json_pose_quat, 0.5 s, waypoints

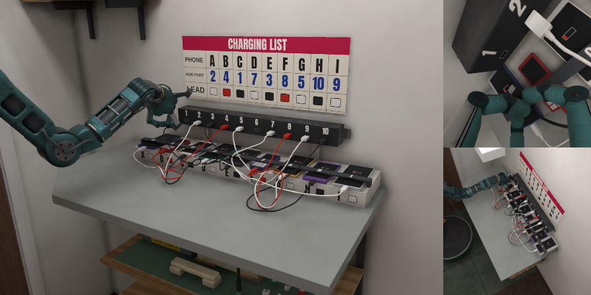R 643 211 126, 39 43 -81, -66 -49 -57, 12, tips 0 9 129, 15 8 138, -15 9 138. Base. Camera 146 -1018 491, 46 82 -33, 87 -50 -3
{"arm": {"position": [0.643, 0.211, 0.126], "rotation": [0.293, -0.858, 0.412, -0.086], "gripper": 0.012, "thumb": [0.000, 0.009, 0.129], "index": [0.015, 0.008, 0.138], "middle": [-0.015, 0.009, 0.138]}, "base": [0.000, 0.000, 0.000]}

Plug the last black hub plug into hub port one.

{"arm": {"position": [0.673, 0.195, 0.135], "rotation": [0.292, -0.816, 0.484, -0.122], "gripper": 0.000, "thumb": [0.000, 0.008, 0.128], "index": [-0.004, -0.003, 0.123], "middle": [0.002, -0.001, 0.124]}}
